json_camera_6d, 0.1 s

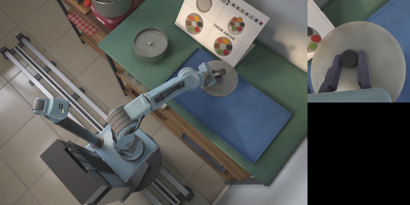R 305 -109 1119, 83 -5 56, 28 90 -34, 31. Base. Camera 1166, -6 -33 -94
{"arm": {"position": [0.305, -0.109, 1.119], "rotation": [0.487, -0.436, -0.756, 0.281, 0.898, -0.337], "gripper": 0.031}, "base": [0.000, 0.000, 0.000]}

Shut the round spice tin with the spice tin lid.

{"arm": {"position": [0.260, -0.140, 1.133], "rotation": [0.463, -0.497, -0.734, 0.396, 0.857, -0.330], "gripper": 0.000}, "base": [0.000, 0.000, 0.000]}
